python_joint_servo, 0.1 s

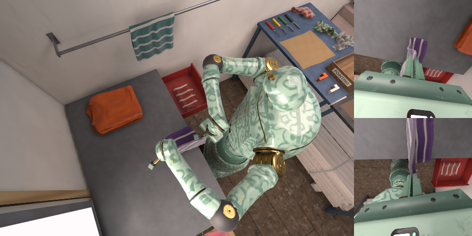R joints 113 -10 -89 96 138 -111 93, 312 115 1111, 9 -7 -99, 75 -65 11, 3. L joints 130 46 -123 100 138 -87 -69, 494 248 1110, 7 -8 -99, 64 -76 10, 3. Torso joints 362. Base. Camera 425 395 1996, 5 -36 -93, -99 -17 1
right.servo_j([1.966, -0.183, -1.554, 1.675, 2.417, -1.946, 1.629])
right.gripper.move(0.003)
left.servo_j([2.269, 0.798, -2.153, 1.747, 2.406, -1.523, -1.210])
left.gripper.move(0.003)
torso.move(0.362)
base.move(0.000, 0.000, 0.000)

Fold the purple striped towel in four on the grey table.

right.servo_j([1.889, -0.193, -1.548, 1.657, 2.370, -1.876, 1.642])
right.gripper.move(0.000)
left.servo_j([2.232, 0.788, -2.160, 1.735, 2.418, -1.617, -1.188])
left.gripper.move(0.002)
